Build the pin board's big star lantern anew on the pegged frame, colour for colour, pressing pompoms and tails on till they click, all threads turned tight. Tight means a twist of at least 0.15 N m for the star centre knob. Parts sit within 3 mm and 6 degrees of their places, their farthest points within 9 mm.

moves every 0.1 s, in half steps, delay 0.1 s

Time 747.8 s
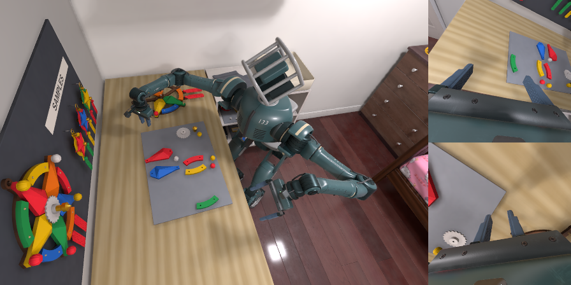C553 R415749463500600500414500551034e458713525 L548717337424564492478487597110e659709352

R515500383500536500500e474504407
R513500383500536500500e481502404
R513500383500536502500e487498402
R513502383500536502500
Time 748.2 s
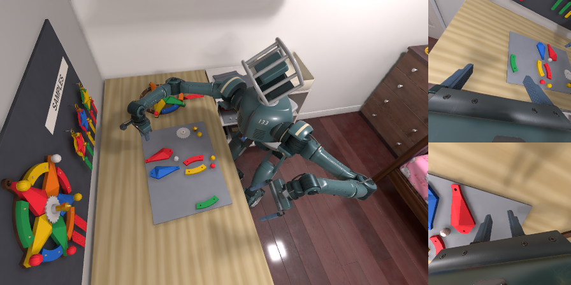C553 R418749439500600500430500571034e453714506 L548717337424564492478487597110e659709352

R512502391500534502500
R511504401500530500500
R509514426500522500500
R504522456500512502500
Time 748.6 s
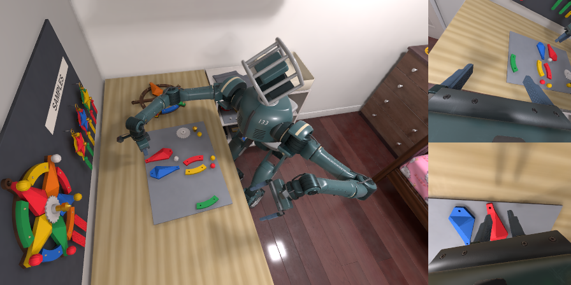C553 R421750417501600500448500585034e452713485 L548717337424564492478487597110e659709352

R501520484498506502500
R500510496
R500504500500500500500
hold
